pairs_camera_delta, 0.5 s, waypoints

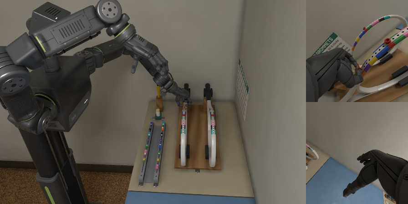R -12 -91 808, 8 83 56, 97 6 -22, 81, tips 13 -10 103, 18 89 104, 3 90 105, -11 90 102, -24 88 86. L 168 24 1438, 18 83 53, -98 9 19, 2, tips 14 -28 90, 15 -48 91, 5 -38 53, -9 -36 47, -18 -35 43. Base. Camera 1097, -8 -83 -56

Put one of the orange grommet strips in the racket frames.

R: position x=+0 y=+0 z=+0 rotation rx=-0.1 ry=+0.0 rz=+0.0 | L: position x=+1 y=+8 z=+6 grip=-2 thumb thumb_x=+1 thumb_y=-6 thumb_z=-2 index index_x=+1 index_y=+5 index_z=-3 middle middle_x=+0 middle_y=+0 middle_z=+0 ring ring_x=+0 ring_y=+0 ring_z=+0 little little_x=+0 little_y=+0 little_z=+0 | base forward=+0 left=+0 turn_left=+0.0
